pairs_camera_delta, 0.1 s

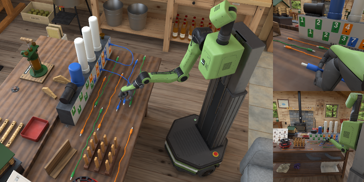R -83 71 1896, -17 91 38, -97 -22 7, 0, tips 17 36 106, 19 55 107, 6 44 66, -10 40 59. Base. Camera 2345, 0 -65 -76

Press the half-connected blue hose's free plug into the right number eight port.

position x=-13 y=-61 z=+18 rotation rx=-0.2 ry=+7.1 rz=+5.3 grip=+1 thumb thumb_x=+1 thumb_y=+9 thumb_z=-4 index index_x=+1 index_y=-9 index_z=-4 middle middle_x=+0 middle_y=+0 middle_z=-2 ring ring_x=+0 ring_y=+1 ring_z=-2
